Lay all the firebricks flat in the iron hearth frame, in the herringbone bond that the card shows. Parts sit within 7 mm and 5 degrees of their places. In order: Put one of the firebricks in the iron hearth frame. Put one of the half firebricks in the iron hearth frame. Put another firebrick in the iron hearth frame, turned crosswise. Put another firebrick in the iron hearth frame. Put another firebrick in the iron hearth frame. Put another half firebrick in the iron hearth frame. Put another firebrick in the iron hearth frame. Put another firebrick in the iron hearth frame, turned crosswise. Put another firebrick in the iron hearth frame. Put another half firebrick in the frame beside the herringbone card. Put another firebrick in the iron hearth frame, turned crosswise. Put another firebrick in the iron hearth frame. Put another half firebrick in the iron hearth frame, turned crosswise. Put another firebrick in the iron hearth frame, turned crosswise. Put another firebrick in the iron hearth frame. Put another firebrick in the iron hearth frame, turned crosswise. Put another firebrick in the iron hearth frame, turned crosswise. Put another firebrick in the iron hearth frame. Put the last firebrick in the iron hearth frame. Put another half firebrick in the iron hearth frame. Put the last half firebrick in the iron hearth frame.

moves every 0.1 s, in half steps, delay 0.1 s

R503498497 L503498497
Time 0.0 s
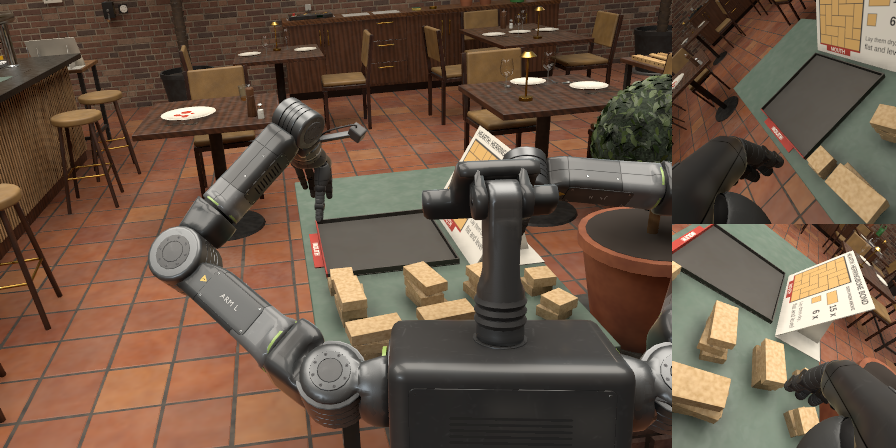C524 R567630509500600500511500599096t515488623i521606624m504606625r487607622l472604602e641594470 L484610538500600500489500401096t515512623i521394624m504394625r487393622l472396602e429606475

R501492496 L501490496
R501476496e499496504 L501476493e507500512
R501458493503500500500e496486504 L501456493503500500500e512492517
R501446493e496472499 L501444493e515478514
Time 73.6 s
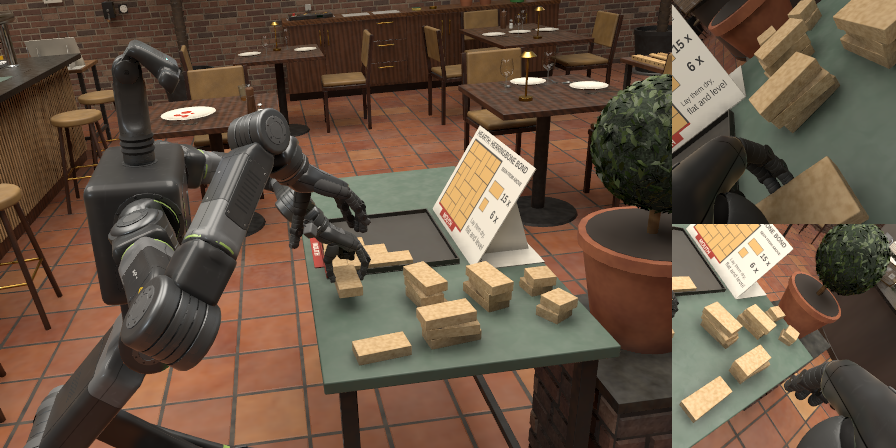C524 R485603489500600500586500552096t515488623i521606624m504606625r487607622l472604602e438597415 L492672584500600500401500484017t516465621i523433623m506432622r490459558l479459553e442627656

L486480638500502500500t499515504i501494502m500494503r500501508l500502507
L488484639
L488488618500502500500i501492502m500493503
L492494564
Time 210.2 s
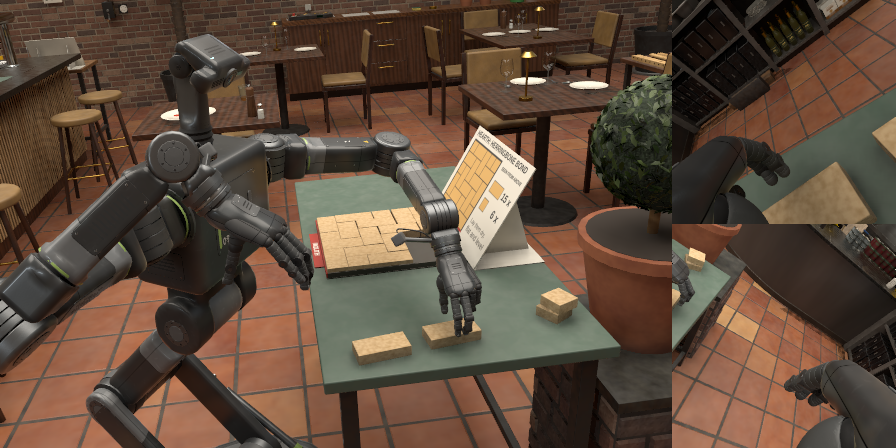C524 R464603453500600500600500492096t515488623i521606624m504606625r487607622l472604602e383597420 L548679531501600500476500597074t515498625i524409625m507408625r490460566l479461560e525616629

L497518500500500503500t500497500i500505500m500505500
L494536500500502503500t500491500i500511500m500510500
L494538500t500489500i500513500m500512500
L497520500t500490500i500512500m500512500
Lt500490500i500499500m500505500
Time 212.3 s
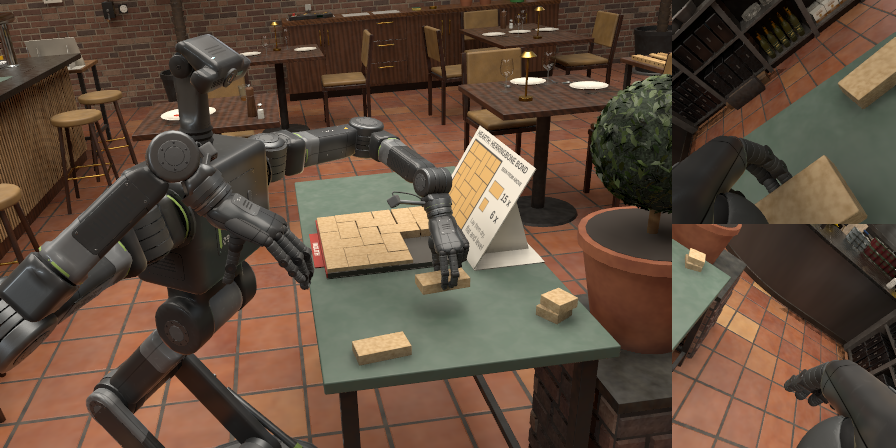C524 R464603453500600500600500492096t515488623i521606624m504606625r487607622l472604602e383597420 L548669569500600500481500598051t515487624i524421625m506421625r490458557l478459551e504609661

L500488637500504500500
L502492639501506501500
L502494639
L502496636501504501500
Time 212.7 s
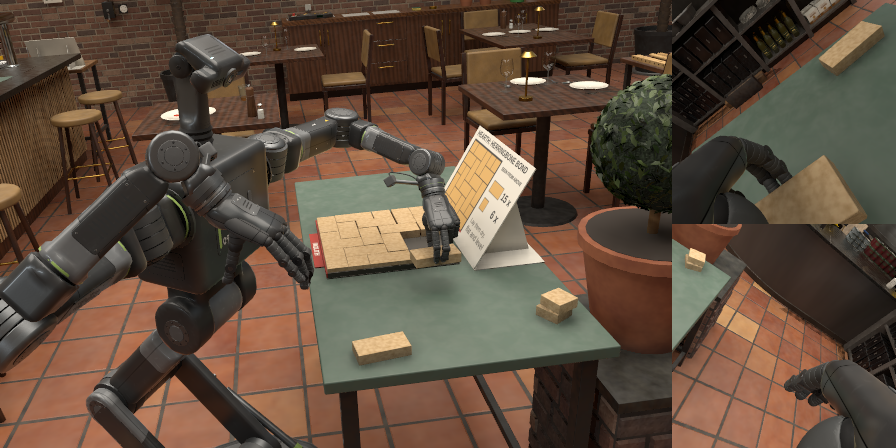C524 R464603453500600500600500492096t515488623i521606624m504606625r487607622l472604602e383597420 L548668597500600500484500599051t515487624i524421625m506421625r490457556l478459551e489605672

L500500634500504500500
L500504634500506500500e453492521
Re500500500 L500510634501506501500e465496517
L502516630501506501500e476500511
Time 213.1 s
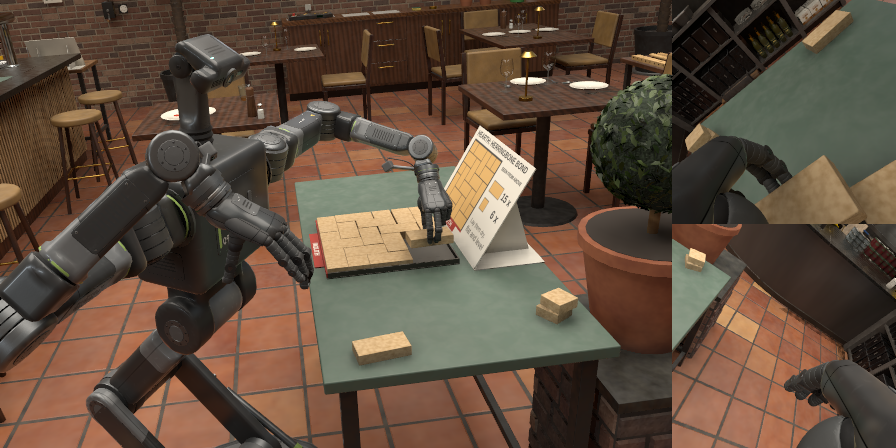C524 R464603453500600500600500492096t515488623i521606624m504606625r487607622l472604602e383597420 L548668620500600499486501599051t515487624i524421625m506421625r490457556l478459551e481603677

L501522610e486498506
L498532578
L500526544
L501512517
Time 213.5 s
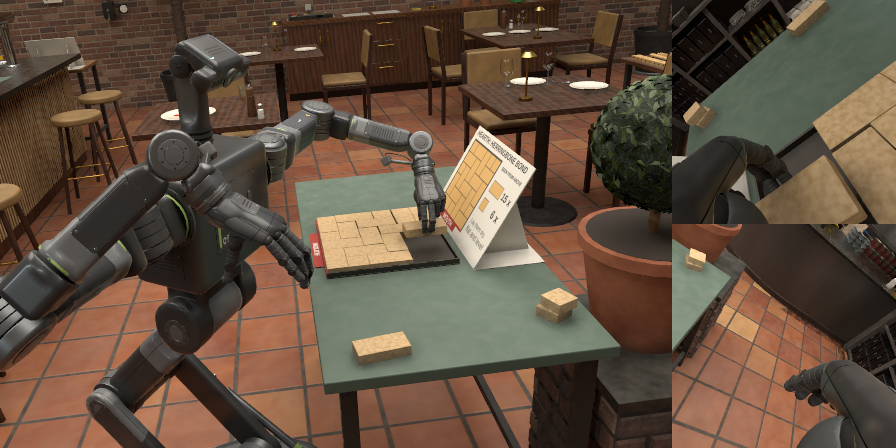C524 R464603453500600500600500492096t515488623i521606624m504606625r487607622l472604602e383597420 L548673643500600499489501599051t515487624i524421625m506421625r490457556l478459551e477603678

L501500501
hold
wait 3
L501496496500502500500
L501496493
